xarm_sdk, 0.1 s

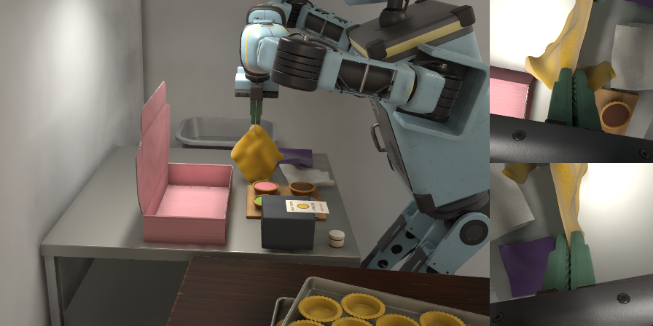R 437 -62 176, 1 19 -98, 100 -2 1, 2. L 438 22 176, 0 -19 -98, -100 2 0, 2. Base. Camera 460 1450 580, 0 -94 -35, -100 -1 3
right.set_servo_cartesian([437.2, -62.4, 175.9, 179.4, -10.9, 89.0])
right.set_gripper_position(17)
left.set_servo_cartesian([438.0, 21.8, 175.8, -179.8, -10.9, -91.3])
left.set_gripper_position(15)
base.move(0.0, 0.0, 0.0)

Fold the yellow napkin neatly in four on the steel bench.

right.set_servo_cartesian([437.5, -63.1, 177.6, 179.4, -10.8, 89.1])
right.set_gripper_position(0)
left.set_servo_cartesian([438.6, 21.5, 178.3, -179.9, -10.9, -91.3])
left.set_gripper_position(4)
